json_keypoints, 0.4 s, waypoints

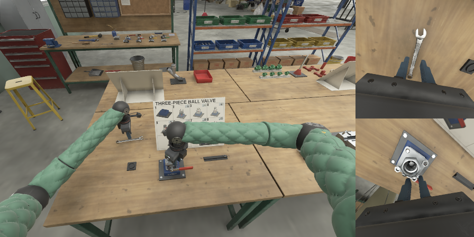R 544 5 119, 0 0 -100, 79 -62 -1, 20. L 773 304 52, 0 0 -100, -97 -23 0, 30. Base. Head 0 42. Camera 148 2 765, 74 0 -68, 0 -100 0
{"right": {"points": [544.1, 4.9, 239.1, 528.0, 17.7, 119.2, 559.3, -7.0, 119.0]}, "left": {"points": [773.0, 304.3, 171.7, 748.6, 298.2, 51.8, 797.0, 309.4, 51.6]}, "base": [0.0, 0.0, 0.000], "head": [-0.001, 0.734]}

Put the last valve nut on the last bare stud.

{"right": {"points": [545.6, 1.8, 258.5, 529.4, 14.7, 138.7, 560.6, -10.3, 138.4]}, "left": {"points": [773.1, 304.4, 171.7, 748.7, 298.3, 51.7, 797.1, 309.5, 51.6]}, "head": [-0.001, 0.732]}
